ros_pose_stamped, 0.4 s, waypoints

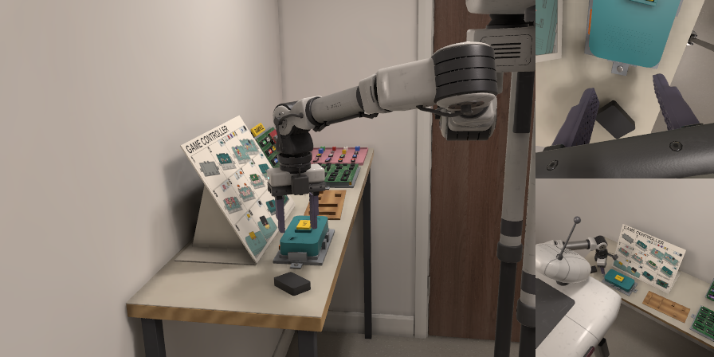R 579 169 94, 1 -1 -100, -89 -45 0, 58. Base. Camera 328 1249 483, 27 -93 -25, -96 -26 -6
pose: {position: {x: 0.5795, y: 0.1691, z: 0.0938}, orientation: {x: 0.851, y: -0.525, z: 0.005, w: 0.003}}
gripper: {position: 0.0579}
base: {forward: 0.0000, left: 0.0000, turn_left: 0.000}

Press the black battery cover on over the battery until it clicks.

pose: {position: {x: 0.5728, y: 0.2741, z: 0.0635}, orientation: {x: 0.942, y: -0.335, z: 0.000, w: -0.001}}
base: {forward: -0.0002, left: 0.0000, turn_left: 0.000}
